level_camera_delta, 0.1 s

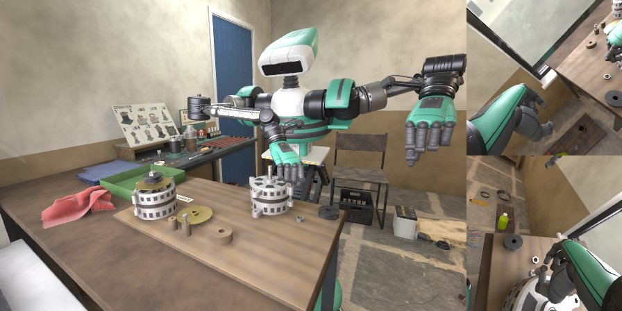R 163 268 629, 1 100 3, 32 3 -95, 8, tips 18 31 107, 18 63 108, 6 43 74, -10 40 65, -22 39 59. L 397 150 477, 1 100 -1, 73 0 69, 19, tips 15 -23 124, 15 -71 125, 6 -44 74, -10 -40 66, -21 -39 60. Base. Camera 371, -1 25 97, 100 5 0

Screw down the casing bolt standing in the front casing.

R500500498499453498501t500500500i500500500m500500500r500500500l500500500 L500500500500500500501t500500500i500500500m500500500r500500499l500500500 B500500500
